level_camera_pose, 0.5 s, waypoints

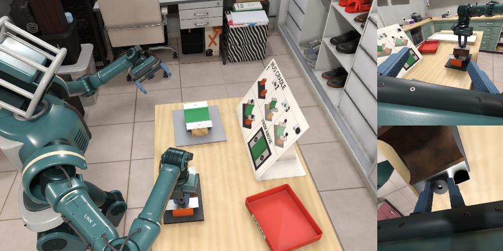R -82 905 595, 0 100 0, 99 0 -16, 28. L -176 733 1035, 51 7 -86, -83 33 -46, 110. Base. Camera 997, -4 69 73, 100 6 0
R479726399500600500599500484028 L456683509551507414417533454110 B500500500

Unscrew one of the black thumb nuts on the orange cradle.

R479726399500600500554500584000
